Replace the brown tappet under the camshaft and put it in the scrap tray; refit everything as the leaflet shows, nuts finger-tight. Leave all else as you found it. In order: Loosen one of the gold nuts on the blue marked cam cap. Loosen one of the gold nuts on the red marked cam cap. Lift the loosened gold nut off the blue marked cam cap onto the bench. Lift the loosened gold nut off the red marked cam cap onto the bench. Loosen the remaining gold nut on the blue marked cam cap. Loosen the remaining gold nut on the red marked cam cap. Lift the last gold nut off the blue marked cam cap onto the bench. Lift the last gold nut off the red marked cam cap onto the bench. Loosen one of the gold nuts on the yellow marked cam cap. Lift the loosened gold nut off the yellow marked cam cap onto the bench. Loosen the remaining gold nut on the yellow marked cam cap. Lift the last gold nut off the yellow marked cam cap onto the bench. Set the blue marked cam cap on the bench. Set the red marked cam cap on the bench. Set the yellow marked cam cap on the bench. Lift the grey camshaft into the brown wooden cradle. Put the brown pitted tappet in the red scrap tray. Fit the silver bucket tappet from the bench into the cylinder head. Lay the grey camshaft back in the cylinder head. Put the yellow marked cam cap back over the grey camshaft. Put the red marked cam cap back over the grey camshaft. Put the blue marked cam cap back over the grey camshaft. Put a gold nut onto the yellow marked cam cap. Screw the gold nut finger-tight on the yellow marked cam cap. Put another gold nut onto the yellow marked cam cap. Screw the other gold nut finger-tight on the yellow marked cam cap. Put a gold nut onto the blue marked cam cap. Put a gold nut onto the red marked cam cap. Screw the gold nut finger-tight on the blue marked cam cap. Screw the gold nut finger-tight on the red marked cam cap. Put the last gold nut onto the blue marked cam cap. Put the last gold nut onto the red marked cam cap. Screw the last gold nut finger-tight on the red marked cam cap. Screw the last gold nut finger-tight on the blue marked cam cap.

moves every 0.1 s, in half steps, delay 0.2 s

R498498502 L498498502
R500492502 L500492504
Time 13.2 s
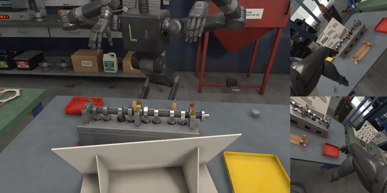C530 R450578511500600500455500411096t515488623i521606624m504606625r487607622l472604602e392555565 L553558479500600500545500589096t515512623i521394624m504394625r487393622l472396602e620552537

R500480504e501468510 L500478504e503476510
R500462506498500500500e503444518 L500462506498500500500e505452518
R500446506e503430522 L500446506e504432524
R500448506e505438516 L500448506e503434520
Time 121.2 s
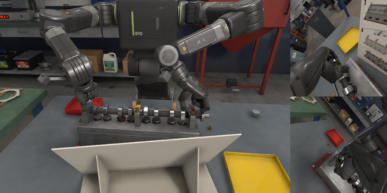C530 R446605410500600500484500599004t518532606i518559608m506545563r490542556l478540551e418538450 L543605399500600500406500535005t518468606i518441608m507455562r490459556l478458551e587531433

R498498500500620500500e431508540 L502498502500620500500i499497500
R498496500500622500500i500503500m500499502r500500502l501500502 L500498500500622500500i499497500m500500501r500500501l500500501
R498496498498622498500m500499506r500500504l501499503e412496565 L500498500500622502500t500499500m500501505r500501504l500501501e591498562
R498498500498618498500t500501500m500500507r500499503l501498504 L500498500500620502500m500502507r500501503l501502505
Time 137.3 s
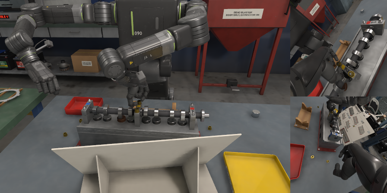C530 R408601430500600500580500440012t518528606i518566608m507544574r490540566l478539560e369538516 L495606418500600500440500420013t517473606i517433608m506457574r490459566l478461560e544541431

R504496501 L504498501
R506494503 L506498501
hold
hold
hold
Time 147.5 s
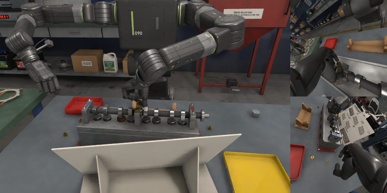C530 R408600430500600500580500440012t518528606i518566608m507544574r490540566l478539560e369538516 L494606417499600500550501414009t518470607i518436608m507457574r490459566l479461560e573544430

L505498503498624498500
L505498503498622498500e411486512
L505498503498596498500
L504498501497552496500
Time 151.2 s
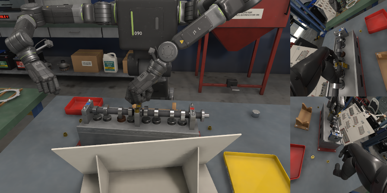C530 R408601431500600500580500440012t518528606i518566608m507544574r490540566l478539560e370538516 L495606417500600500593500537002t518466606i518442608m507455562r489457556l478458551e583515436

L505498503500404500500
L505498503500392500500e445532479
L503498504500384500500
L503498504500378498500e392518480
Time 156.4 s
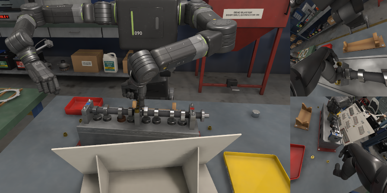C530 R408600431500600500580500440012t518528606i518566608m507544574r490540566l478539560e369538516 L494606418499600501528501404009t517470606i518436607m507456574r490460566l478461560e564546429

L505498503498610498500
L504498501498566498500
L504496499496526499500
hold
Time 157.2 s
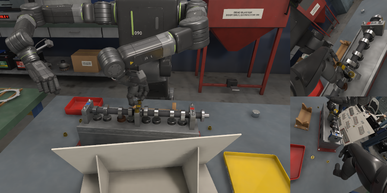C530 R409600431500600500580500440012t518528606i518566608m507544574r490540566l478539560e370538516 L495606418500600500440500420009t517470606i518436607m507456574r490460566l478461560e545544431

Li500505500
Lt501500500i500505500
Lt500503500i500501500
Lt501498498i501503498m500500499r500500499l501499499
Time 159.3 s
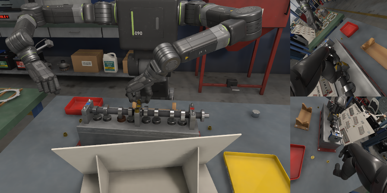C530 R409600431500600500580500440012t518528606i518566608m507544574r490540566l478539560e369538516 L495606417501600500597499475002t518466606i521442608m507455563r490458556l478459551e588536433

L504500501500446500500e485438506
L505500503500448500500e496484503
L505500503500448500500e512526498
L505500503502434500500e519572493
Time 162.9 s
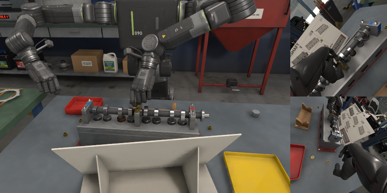C530 R409601431500600500580500440012t518528606i518566608m507544574r490540566l478539560e370538516 L496606417501600500550499586009t518470606i518436608m507456570r490460562l479461556e579522433

L500496500500536502500r500500502l500500502
L500498500500532502500m500500501r500500502
L502498500500532502500l501500502
L502498502502532500500
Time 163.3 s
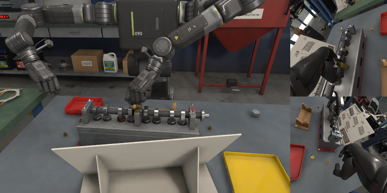C530 R408600431500600500580500440012t518528606i518566608m507544574r490540566l478539560e369538516 L495606417501600500584500554009t518470606i518436608m506456573r490460565l478461558e583516435

L502498500502532500500
L500498498500534500500
L498498498498536502500
L502498502500540502500
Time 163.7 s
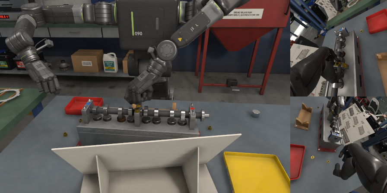C530 R409600431500600500580500440012t518528606i518566608m507544574r490540566l478539560e370538516 L495606417501600501594499534009t518470606i518436608m506457574r490460566l479461560e578509437

L504498501500542500500e555600486
L502498502500542500500e533592489
L500498502500540500500
L501500504500554500500
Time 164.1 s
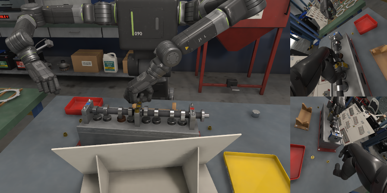C530 R409600431500600500580500440012t518528606i518566608m507544574r490540566l478539560e369538516 L495606417500600500600500509009t518470606i518436608m506457574r490460566l479461560e587522435

L501498504498576500500
L501500504500594500500
L500498502500610502500e423546480
L501498504500618500500
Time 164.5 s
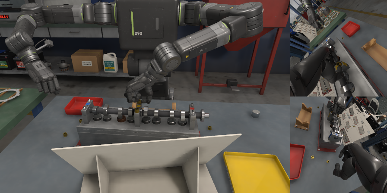C530 R408600431500600500580500440012t518528606i518566608m507544574r490540566l478539560e369538516 L495606417501600500598500479009t518470606i518436608m506457574r490460566l479461560e587537433

L499498506500622500500e383514484
L501500506500622500500
L503498506500622498500e383498500
L505498505498622498500
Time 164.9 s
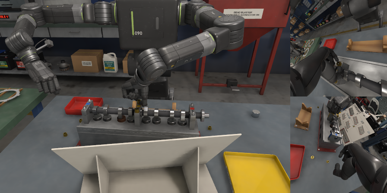C530 R408600430500600500580500440012t518528606i518566608m507544574r490540566l478539560e370538516 L494606417500600500549500413009t518470606i518436608m506457574r490460566l479461560e570544429

L505498503498622498500e403484511
L504498501498612498500
L504496501498574498500
hold
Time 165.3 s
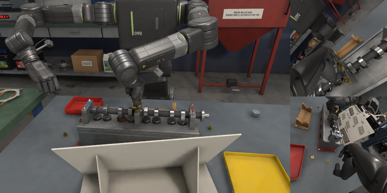C530 R408600431500600500580500440012t518528606i518566608m507544574r490540566l478539560e369538516 L494606418499600501479501402009t518470606i518436608m506457574r490460566l479461560e550544430

L506498499498506498500
hold
hold
Lt500495500i500505500
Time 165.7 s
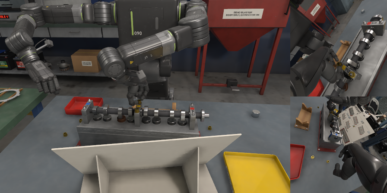C530 R408600431500600500580500440012t518528606i518566608m507544574r490540566l478539560e370538516 L495605418500600501440501420009t518470606i518436608m506457574r490460566l479461560e545542430

hold
hold
Lt500503500i501505500
Lt500503500i501505500
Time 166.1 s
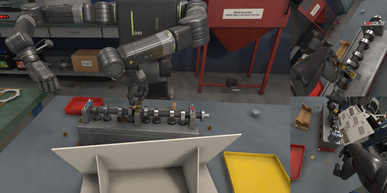C530 R408600431500600500580500440012t518528606i518566608m507544574r490540566l478539560e370538516 L495605418500600501440501420004t518467606i518439608m506457574r490460566l479461560e544542431

Lt500502500i500501500
Lt500496498i500503497m500500499r500500499l500500499
Lt501491496i501507495m500500497r500500497l500500497
Lt501489495i502509494
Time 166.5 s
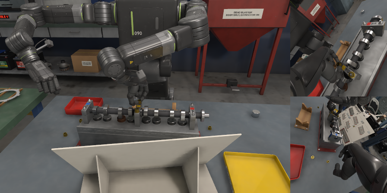C530 R409600431500600500580500440012t518528606i518566608m507544574r490540566l478539560e369538516 L495605418500600501440500420005t518469606i519442609m506457574r490460566l479461560e545542431

Lt501492496m500500497r500500497
L500498500500484500500t501490496i502511494m500500497r500500497l501499497
L500498500500460500500m500500497
L500498500498428500500t500491496m500500497r500500497e535506493
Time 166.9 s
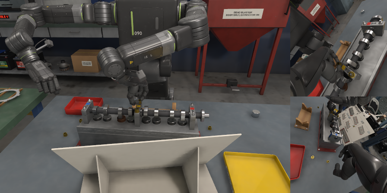C530 R408600431500600500580500440012t518528606i518566608m507544574r490540566l478539560e370538516 L495605418500600501440501420002t518466605i519442608m506456571r490460563l479461557e544542431

L500500500498400500500m500500497r500500497l500500498
L502500498500384500500e588506492
L502500498500378502500m500500497r500499497l500500498
L502500498500378502500e613498501
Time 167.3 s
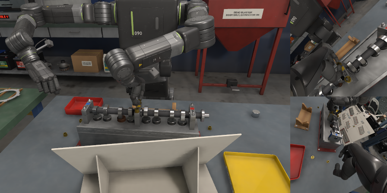C530 R409600431500600500580500440012t518528606i518566608m507544574r490540566l478539560e370538516 L495605418501600499479500402002t518466606i518442608m506456567r490460560l479460554e551544429

L502500498500376502500
L504498497500378502500m500499498r500499499l500499499e611480515
L504498497500378500500
L504498497500390502500e575448520
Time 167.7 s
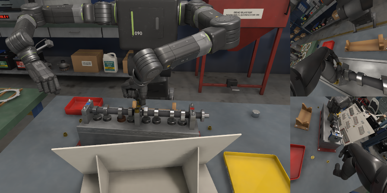C530 R409600431500600500580500440012t518528606i518566608m507544574r490540566l478539560e370538516 L494605417501600500558500419002t518466606i518442608m506456565r490459557l479460552e573544429

L504498497498406502500r499499499l500499499e547430516
L504500497498422502500
L504500499500432500500e491408511
L504500499500442500500
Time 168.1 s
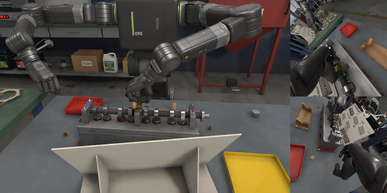C530 R409600431500600500580500440012t518528606i518566608m507544574r490540566l478539560e369538516 L495605417500600500598500481002t518466606i518442608m506455563r490458557l478459551e588534433

L504498499500452500500e463416511
L504500501500456500500e469444508
L504500501502458500500e494484503
L504500501502458500500e516526496
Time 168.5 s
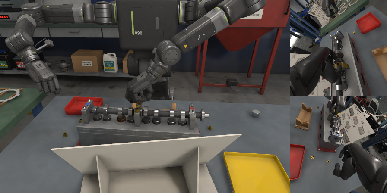C530 R408600431500600500580500440012t518528606i518566608m507544574r490540566l478539560e369538516 L495605417500600499598500521002t518466606i518442608m506455563r489458556l478458551e584517435

L504500501502446500500e531568490
L504500501500422500500e518580485
L506500501500402500500
L504500501498386500500
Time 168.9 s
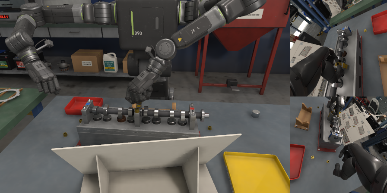C530 R408600431500600500580500440012t518528606i518566608m507544574r490540566l478539560e370538516 L495605417500600500587499549002t518466606i518442608m506455563r489458556l478458551e586519435

L505500503500380500500e418532475
Re500502500 L505498503500378500500e398522480
L503500504500376498500
L503500504500376498500e390530491
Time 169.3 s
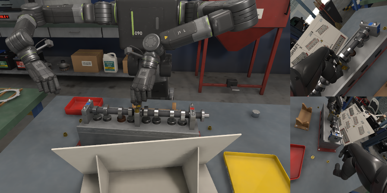C530 R408600431500600500580500440012t518528606i518566608m507544574r490540566l478539560e370538516 L496605417499600500533500594002t518466606i518442608m506455563r489458556l478458551e579530431

L503498504502376498500
L503500504502378500500e408516505
L501500504502376498500e407488511
L501498504502376498500e417484513
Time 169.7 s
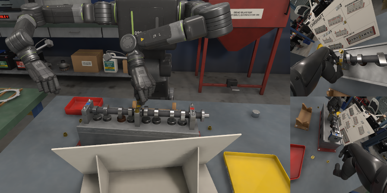C530 R408600431500600500580500440012t518528606i518566608m507544574r490540566l478539560e370538516 L496605417499600499452500588002t517466606i518443608m506455563r489458556l478458551e559535429

L499498504502386500500e447532507
L500498502502426502500
hold
hold
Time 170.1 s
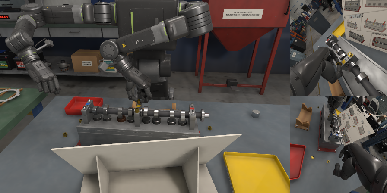C530 R408600431500600500580500440012t518528606i518566608m507544574r490540566l478539560e369538516 L496605418501600499403501525002t517466606i518442608m506455563r489458556l478458551e545535431

L502500502502500500500
Li502510494
L502500502502502500500t500495498i501505498
L502500502502504500500t500501500i500500501
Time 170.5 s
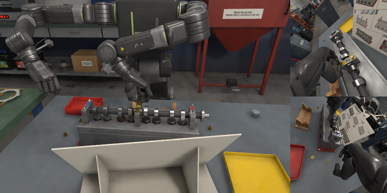C530 R409600431500600500580500440012t518528606i518566608m507544574r490540566l478539560e369538516 L496605418500600499401500512002t517466606i518442608m506455563r489458556l478458551e544538431

L502500500502520502500i500499500
L502500500500540502500t500502500i500498500e506480499
L504498499500570500500t500503500i500497499
L504498501500596500500t500504501i499496499
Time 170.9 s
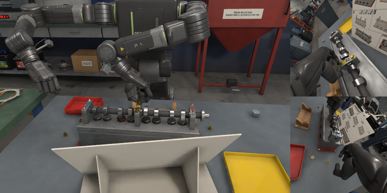C530 R408600431500600500580500440012t518528606i518566608m507544574r490540566l478539560e369538516 L496605418501600500401501517003t517467606i518442609m506455563r489458556l478458551e544538430

L506498501500614500500t500503500e552460495
L504498499500622500500i499497500m500501502r500501502l500501501
L504496497500622500500t500499499m500501506r500501504l500501504e579458499
Re500508502 L502500500500622500500t500499500i500499500m500502507l501502506
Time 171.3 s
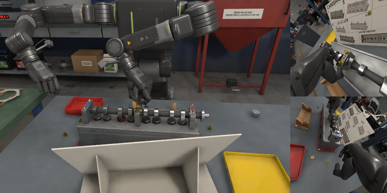C530 R408600431500600500580500440012t518528606i518566608m507544574r490540566l478539560e369538516 L496606418500600500428500569009t517471607i518438607m506455563r489458556l478458551e551532430

L502498500500620502500m500501507r500501506l500500504e598474509
L500498500502620502500m500500505l500500502
L500494498500620502500m500499504r500501505l500500502e595480519
L502498498500620502500r500500502
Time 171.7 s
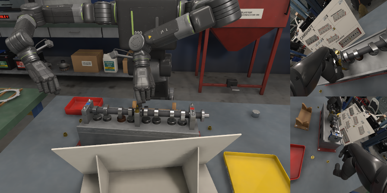C530 R409601431500600501580500440012t518528606i518566608m507544574r490540566l478539560e370538516 L496606417501600500503500600009t517470606i518436608m506457570r490459561l478460556e568525430

L502498498500602502500r500500502e547472520
L500496498500570502500l501500501
L498496498500546502500l501500501
L500496500500536502500
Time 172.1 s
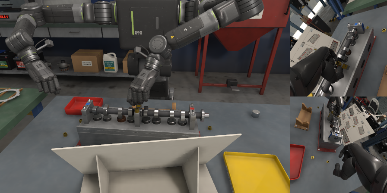C530 R409600431500600500580500440012t518528606i518566608m507544574r490540566l478539560e370538516 L496606417501600500568499574009t517470606i518436608m506457574r490460565l478460557e584520434

L502498500500536502500l500500501e479464507
L502498502500536500500
L502498500500536500500l500501501e475468506
L500498498500536500500
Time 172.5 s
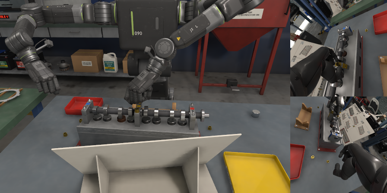C530 R408600431500600500580500440012t518528606i518566608m507544574r490540566l478539560e369538516 L495605417500600500590500544009t517470606i518436608m506457574r490460566l479460558e583514436

L500498498500538502500e539562489
L502498502500542500500e550596485
L504498501500544500500
L502498502500544500500e525588491
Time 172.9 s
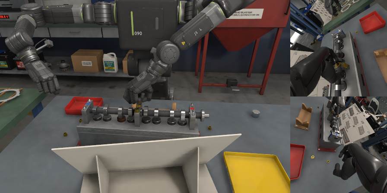C530 R408600431500600500580500440012t518528606i518566608m507544574r490540566l478539560e369538516 L495605417500600500598500521009t517470606i518436608m506457574r490460566l478461559e583515436

L500498502500546500500
L501500504500564500500
L501498504500586500500
L501498504500604502500e435552481
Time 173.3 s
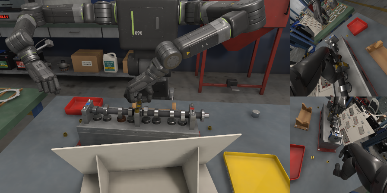C530 R409600431500600500580500440012t518528606i518566608m507544574r490540566l478539560e370538516 L495605417500600500600500491009t517470606i518436608m506457574r490460566l478461559e589532434

L501498504500614502500
L499498504500620500500e395520484
L499498506500624500500
L501498506500624498500e376500495
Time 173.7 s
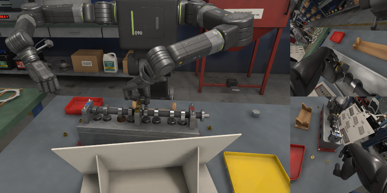C530 R408600431500600500580500440012t518528606i518566608m507544574r490540566l478539560e370538516 L495605417500600500573500432009t517470606i518436608m506457574r490460566l478461559e578543430

L503498504498622498500
L505498503498622498500e394484508
L506498503498622498500
L506498501498594498500
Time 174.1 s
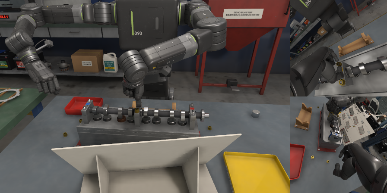C530 R408600431500600500580500440012t518528606i518566608m507544574r490540566l478539560e369538516 L494605418499600501499501400009t517470606i518436608m506457574r490460566l478461559e556545429

L504498499498548498500
hold
L504498499498502498500
hold
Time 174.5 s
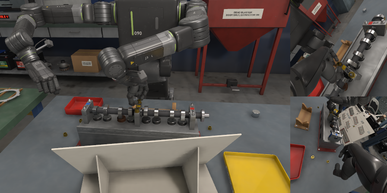C530 R408600431500600500580500440012t518528606i518566608m507544574r490540566l478539560e369538516 L495605418499600501441501419009t517470606i518436608m506457574r490460566l478461559e545543430

Lt500497500i500503500
Lt500495500i500505500
hold
Li500505500
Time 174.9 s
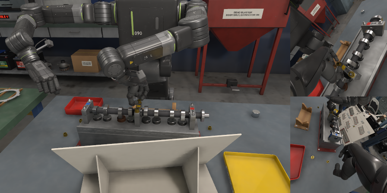C530 R409600431500600500580500440012t518528606i518566608m507544574r490540566l478539560e370538516 L495605418500600501440501420009t517470606i518436608m506457574r490460566l478461559e544543431

Lt500503500i500505500
Li500501500
Lt501498498i501503498m500500499r500500499l501500499
Lt501492496i501507495m500500497r500500497l501500497
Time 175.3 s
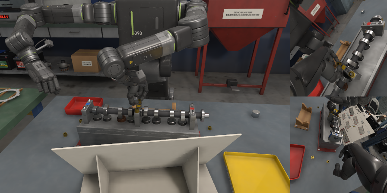C530 R408600431500600500580500440012t518528606i518566608m507544574r490540566l478539560e369538516 L495605418500600501440501420004t517468607i518441609m506457574r490460566l478461559e544542431

Lt501489495i502510494
Lt501492496m500500497r500500497
L502498502498494500500t501491496i502511494m500500497r500500497l501499497
L502498500498472500500m500500497
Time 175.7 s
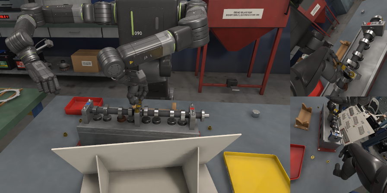C530 R408600431500600500580500440012t518528606i518566608m507544574r490540566l478539560e370538516 L495605418500600501440501420002t518466605i518442608m506456571r490460563l479461557e544542431

L502498500500446500500m500500497r500500497e522504495
L502498498500414500500m500500497r500499497l500500498
L502498498500392500500e576508492
L502498498500378502500m500500497r500499497l500500498
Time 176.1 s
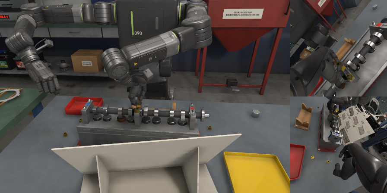C530 R408600431500600500580500440012t518528606i518566608m507544574r490540566l478539560e370538516 L495605418501600500461500408001t518466606i518442608m506456568r490460560l479460554e547543430

L502498498500376502500e611500497
L502498498500378500500
L504498497500378500500m500499498r500499499l500499499e611484511
L504498497498378502500
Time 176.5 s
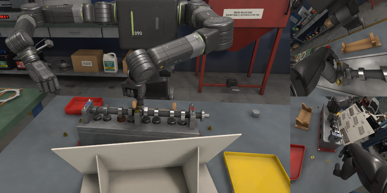C530 R409600431500600500580500440012t518528606i518566608m507544574r490540566l478539560e370538516 L494605418500600500531500405001t518466606i518442608m506456565r490459557l479460552e564544429

L504498497498380502500
L504498499500398502500r500499499l500499499e563438520
L504498499500416502500
L504498499500426500500
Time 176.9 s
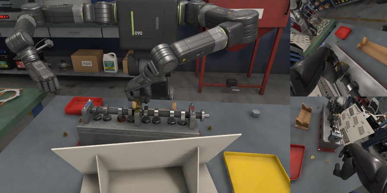C530 R409600431500600500580500440012t518528606i518566608m507544574r490540566l478539560e369538516 L495605417501600500594499466002t519466606i518442608m506455563r490458557l478459551e585540432

L504498499498436500500e489410512
L504498499500446502500
L504498501500454500500e469426510
L504498501502456500500e480466505
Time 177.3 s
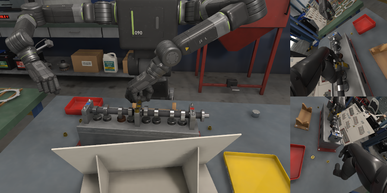C530 R408600431500600500580500440012t518528606i518566608m507544574r490540566l478539560e370538516 L495605417500600499599500514002t519466606i518442608m506455563r490457556l478458550e587524434

L502498502502456500500e508510499
L503498504500448500500e527556492
L505498503500426500500e522590487
L504498501500404500500
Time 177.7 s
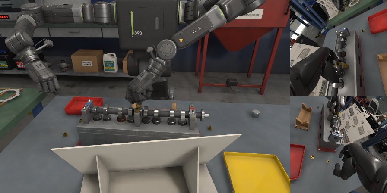C530 R408600431500600500580500440012t518528606i518566608m507544574r490540566l478539560e369538516 L495605417500600500590500543002t518466606i518442608m506455563r490457556l478458550e585517436

L504498501500388500500
L505498503498382500500
L503498504498378500500e402522477
L503496504500376500500
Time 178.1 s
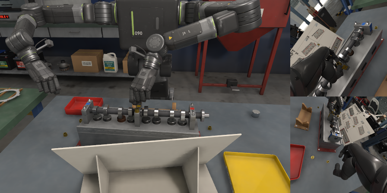C530 R409600431500600500580500440012t518528606i518566608m507544574r490540566l478539560e369538516 L496605417500600501546500589002t518466606i518442608m506455563r490457556l478458550e585530433

L503496504502376498500e387512489
L503498504502376498500e393516497
L501498504502376498500e398502504
L501498504502376498500e404486509
